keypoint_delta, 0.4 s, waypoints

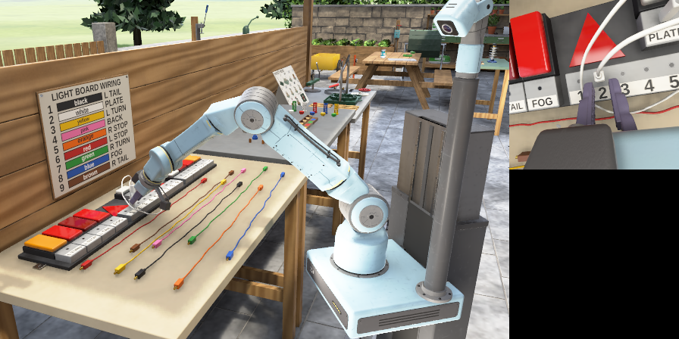R -371 556 1292, -60 76 25, 36 -2 93, 19. Base. Camera 1460, 0 33 94, 100 0 0

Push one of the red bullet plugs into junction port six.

R525411513541528455525528468 B500500500
